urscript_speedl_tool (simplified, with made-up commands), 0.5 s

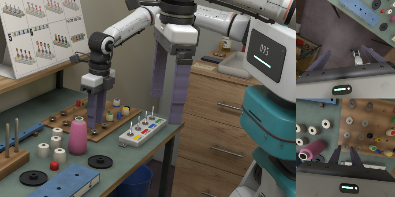R -99 645 1432, 0 100 0, 43 0 90, 38. L 72 354 908, 0 100 0, -23 0 97, 128. Camera 696, 4 36 93, 99 -11 0

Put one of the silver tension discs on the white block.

right: speedl(in_tool([-0.002, -0.004, 0.024, -0.01, -0.01, 0.00]), a=5)
right: rq_move(180)
left: speedl(in_tool([0.000, 0.000, 0.000, 0.00, 0.00, 0.00]), a=5)
left: rq_move(0)
